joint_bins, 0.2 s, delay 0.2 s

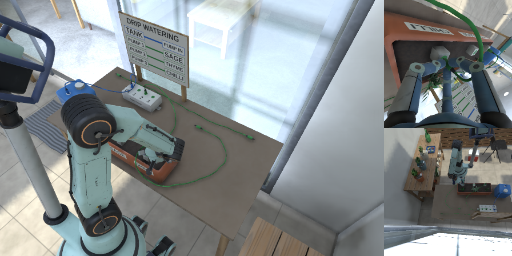R joints 20 -1 140 57 58 -142, 277 70 936, 11 66 -74, 17 72 67, 10, tips 0 -14 146, 13 2 144, -10 3 143. Torso joints 192. Base. Camera -136 -432 1855, 53 35 -77, 55 -83 0

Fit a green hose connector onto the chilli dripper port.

128 127 128 127 129 129 53 128 127 128 132 132 129 124 131 129 128 128 128 128
